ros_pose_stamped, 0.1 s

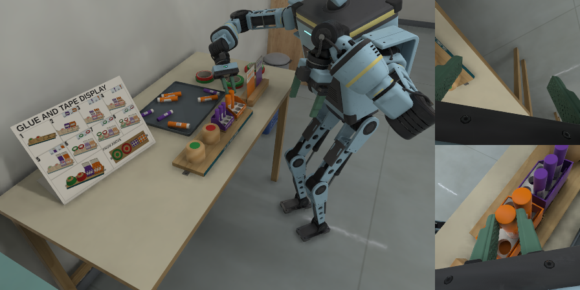R 466 -103 122, 1 76 -65, 100 -2 -1, 23. L 394 341 306, 20 1 -98, 0 100 1, 110. Base. Camera 893 1046 833, -23 -74 -64, -95 32 -3
right_pose: {position: {x: 0.4656, y: -0.1031, z: 0.1222}, orientation: {x: -0.650, y: -0.636, z: -0.295, w: 0.293}}
right_gripper: {position: 0.0234}
left_pose: {position: {x: 0.3943, y: 0.3407, z: 0.3065}, orientation: {x: 0.001, y: 0.995, z: 0.005, w: 0.100}}
left_gripper: {position: 0.1100}
base: {forward: 0.0000, left: 0.0000, turn_left: 0.000}

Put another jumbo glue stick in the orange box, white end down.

right_pose: {position: {x: 0.4656, y: -0.1031, z: 0.1181}, orientation: {x: -0.651, y: -0.635, z: -0.294, w: 0.294}}
right_gripper: {position: 0.0195}
left_pose: {position: {x: 0.3941, y: 0.3407, z: 0.3068}, orientation: {x: 0.001, y: 0.995, z: 0.005, w: 0.100}}
base: {forward: 0.0000, left: 0.0002, turn_left: 0.000}
